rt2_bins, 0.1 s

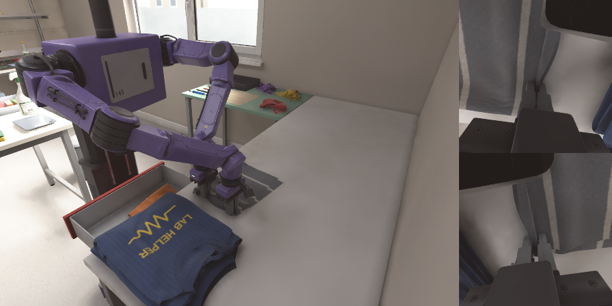R 531 -23 794, 1 3 -100, 23 97 3, 13. L 402 9 794, 0 2 -100, -23 -97 -2, 7. Base. Camera 843 -617 1416, -41 76 -50, 88 48 0

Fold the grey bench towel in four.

0 128 128 128 128 128 128 234 128 128 128 128 128 128 234 128 128 128
